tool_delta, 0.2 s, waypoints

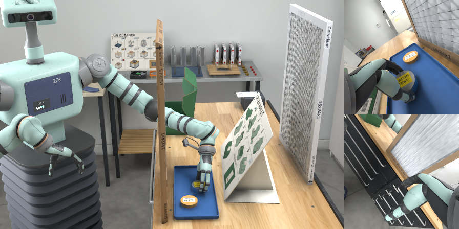R -359 701 1198, 0 100 0, 97 0 23, 80, tips 13 -7 104, 18 85 105, 3 86 106. L 86 849 1340, -23 96 -14, -18 10 98, 57, tips 13 -5 105, 18 -74 106, 3 -73 105. Base. Camera 1821, -1 39 92, 100 2 0

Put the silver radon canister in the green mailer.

R500500500500500501499t500500501i500500500m500500500 L500500500499499500482t501484499i500509499m500505499 B500499499
